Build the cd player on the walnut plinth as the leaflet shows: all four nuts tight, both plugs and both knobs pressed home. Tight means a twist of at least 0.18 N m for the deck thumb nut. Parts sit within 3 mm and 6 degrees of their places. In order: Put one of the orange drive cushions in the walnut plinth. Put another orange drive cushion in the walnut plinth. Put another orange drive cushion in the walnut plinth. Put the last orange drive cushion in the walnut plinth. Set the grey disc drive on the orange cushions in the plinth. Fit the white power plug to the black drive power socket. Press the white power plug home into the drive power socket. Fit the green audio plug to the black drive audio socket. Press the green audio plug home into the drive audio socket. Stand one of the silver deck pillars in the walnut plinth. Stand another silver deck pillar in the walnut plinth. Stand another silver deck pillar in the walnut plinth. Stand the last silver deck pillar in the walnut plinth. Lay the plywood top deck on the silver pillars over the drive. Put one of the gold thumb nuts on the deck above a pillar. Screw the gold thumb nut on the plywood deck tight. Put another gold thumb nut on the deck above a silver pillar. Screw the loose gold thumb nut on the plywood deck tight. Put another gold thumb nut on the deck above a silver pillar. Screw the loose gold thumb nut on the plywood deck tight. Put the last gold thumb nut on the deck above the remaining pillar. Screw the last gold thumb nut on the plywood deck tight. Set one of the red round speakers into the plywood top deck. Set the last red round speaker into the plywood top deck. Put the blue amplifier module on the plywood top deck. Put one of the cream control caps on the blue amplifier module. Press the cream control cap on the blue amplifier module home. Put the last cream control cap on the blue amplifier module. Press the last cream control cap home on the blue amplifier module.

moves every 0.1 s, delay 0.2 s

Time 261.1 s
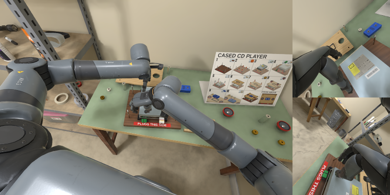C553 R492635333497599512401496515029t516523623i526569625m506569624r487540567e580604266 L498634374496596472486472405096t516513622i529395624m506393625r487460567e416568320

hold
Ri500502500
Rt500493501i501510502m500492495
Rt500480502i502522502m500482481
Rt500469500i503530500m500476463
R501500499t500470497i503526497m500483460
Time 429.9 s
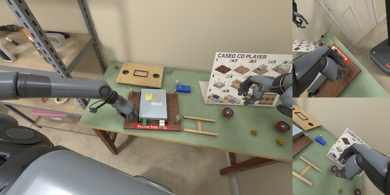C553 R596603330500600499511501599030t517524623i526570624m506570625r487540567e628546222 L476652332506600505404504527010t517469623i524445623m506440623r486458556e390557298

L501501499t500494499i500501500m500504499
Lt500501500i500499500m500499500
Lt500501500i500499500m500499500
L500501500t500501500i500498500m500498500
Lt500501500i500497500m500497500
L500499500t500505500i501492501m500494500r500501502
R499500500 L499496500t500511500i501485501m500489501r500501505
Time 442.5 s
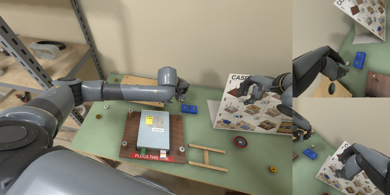C553 R595603330500600499511501599030t517524623i526570624m506570625r487540567e628546222 L541636355502600502424503435011t517468623i525438624m506442625r487459557e434587320

L495484459500510500500
L496487467499507500500
L498492481499504500500
L500497494
L500500500
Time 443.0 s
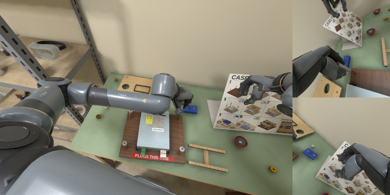C553 R595603330500600499511501599030t517524623i526570624m506570625r487540567e628546222 L539628333503600502414504449011t517468623i525438624m506442625r487458557e426585318

hold
hold
hold
L506507501502500501500
L511514502503500502500
L510513502
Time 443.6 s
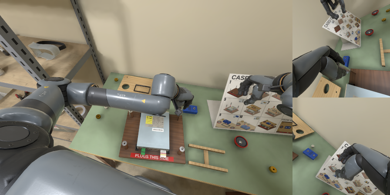C553 R595603330500600499511501599030t517524623i526570624m506570625r487540567e628546222 L539628333503600502414504449011t517468623i525438624m506442625r487458557e426585318

L505508503
L501506503
L500504501t501480493i499511497m500511495r500499500
L500503500t500485495i499508497m500509496
L500503500
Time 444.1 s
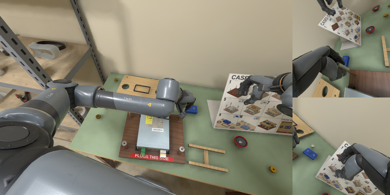C553 R595603330500600499511501599030t517524623i526570624m506570625r487540567e627546222 L542633334501600504414503449011t517468623i525438624m506442625r487458557e430588318

hold
hold
hold
L500511500e500501499
L500524499
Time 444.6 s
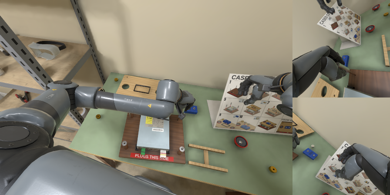C553 R595603330500600499511501599030t517524623i526570624m506570625r487540567e628546222 L542635334501600504414503449012t517468623i525438624m506442625r486457557e430588317

L500531499
L500531500t501484495
L500527499
L500521499
L499517499
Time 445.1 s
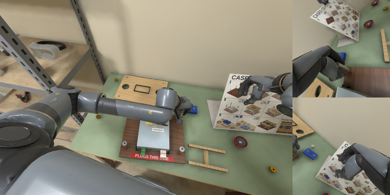C553 R595603330500600499511501599030t517524623i526570624m506570625r487540567e628546222 L542647334501600504414503449012t517469623i525438624m506442625r486457557e431593315

L500513499
L500507500
L500503500
Lt502481494i499509498m500510496
Lt502478493i499510497m500511495
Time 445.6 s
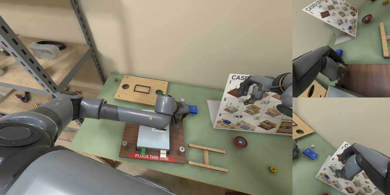C553 R595603330500600499511501599030t517524623i526570624m506570625r487540567e628547222 L542655334501600505414504449012t516469623i525439624m506442624r486457557e431596312

Lt502476491i499511496m500512494
Li499511496
Lt502482494i499508497m500509496
L500502500t501494499i500503500m500503499
L500501500t500501500i500499500m500499500
Lt500501500i500499500m500499500
Lt500502500i500498500m500498500
Lt500502500i500497500m500498500
Lt500505500i501494500m500493500r500501502
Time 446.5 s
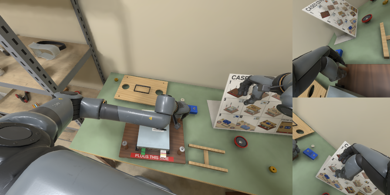C553 R595603330500600499511501599030t517524623i526570624m506570625r487540567e628546222 L542655334501600505414504449015t516471623i525438624m506441625r486457557e431596312

L500499500t500511500i501489500m500484499r500501505
L500495500t501515500i501484500m500480499r500503506
L500480500t501517500i502482500m500480500r500502506
L500466499t500517500i502483500m500484500r500501505e497485511
L503464493500498500500t500511500i501490500r500500504
